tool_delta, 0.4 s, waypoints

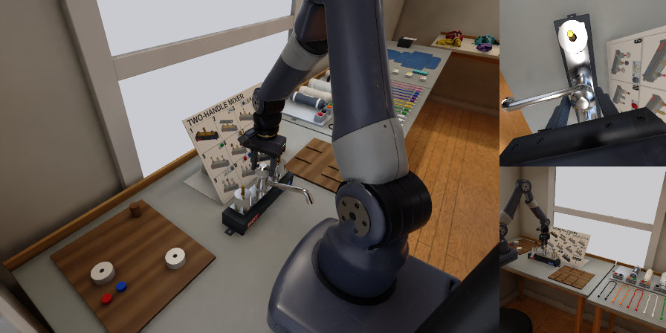R 57 513 658, 0 100 0, -87 0 48, 50. Base. Camera 655, 2 61 79, 100 -3 0

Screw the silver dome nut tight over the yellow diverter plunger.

R500500500500500400500 B500500500
